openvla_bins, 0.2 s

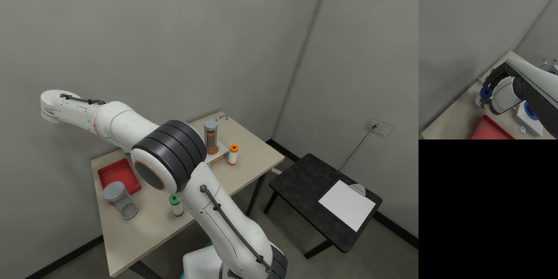R -403 -13 730, -20 62 76, 62 -52 59, 32, tips 22 39 176, 34 93 178, 9 92 178, -14 58 83, -30 58 75. Camera 609, 0 -74 -67

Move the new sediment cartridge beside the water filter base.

152 133 124 128 128 128 32 128 129 128 128 128 128 128 127 127 127 128 127 127 129 126
